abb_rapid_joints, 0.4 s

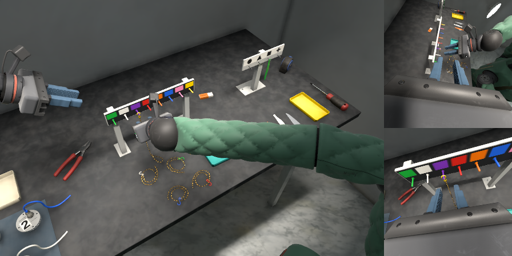R joints 157 -9 -97 94 -75 42 70, 430 501 192, 54 60 -59, 75 -67 0, 29. L joints 51 133 -16 95 -13 87 -41, 318 620 364, 58 -58 -57, -71 -71 0, 26. Torso joints 176. Camera -78 190 845, 62 19 -76, 29 -96 0
T_ROB_R: MoveAbsJ [156.5,-8.9,-97.2,93.7,-75.1,41.7,69.8], vmax, fine, tool0;
T_ROB_R: g_MoveTo 29.2;
T_ROB_L: MoveAbsJ [51.2,132.7,-15.6,95.1,-12.8,86.7,-40.7], vmax, fine, tool0;
T_ROB_L: g_MoveTo 26.4;
Set_torso [175.9];

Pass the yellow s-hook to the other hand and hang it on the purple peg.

T_ROB_R: MoveAbsJ [155.0,-4.9,-91.4,95.0,-75.4,48.4,68.5], vmax, fine, tool0;
T_ROB_L: MoveAbsJ [51.3,132.6,-15.7,95.0,-12.8,86.7,-40.7], vmax, fine, tool0;
